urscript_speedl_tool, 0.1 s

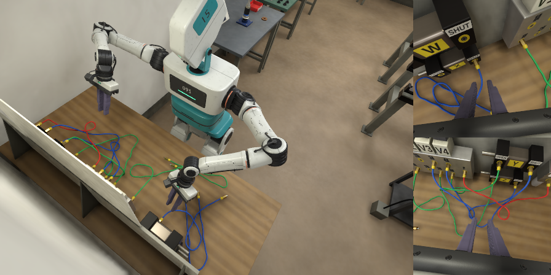R -411 854 719, -20 94 -29, -83 0 56, 26. L -60 985 317, -29 92 -26, -65 1 76, 26. Base. Camera 1095, 8 82 57, 100 -9 0

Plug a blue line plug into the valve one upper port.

speedl(in_tool([0.000, 0.000, 0.000, 0.00, 0.00, 0.00]), a=5) # right
rq_move(204) # right
speedl(in_tool([-0.076, -0.011, -0.031, -0.51, -0.02, 1.21]), a=5) # left
rq_move(204) # left
set_base([0.000, 0.000, 0.00])
